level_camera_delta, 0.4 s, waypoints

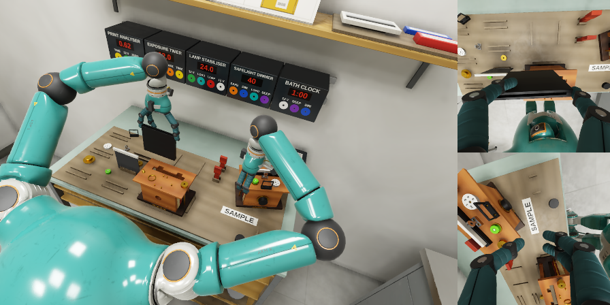R 143 602 504, 0 100 0, -51 0 -86, 29, tips 0 -24 145, 12 22 147, -12 22 146. L -171 539 661, 0 100 0, 91 0 -40, 105, tips 0 68 146, 12 -34 146, -12 -74 145. Base. Camera 823, 9 68 73, 99 -13 0

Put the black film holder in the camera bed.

R548494492500532499501t500500500i500499500m500499500 L543510456500500500485t500483503i500500500m500531506
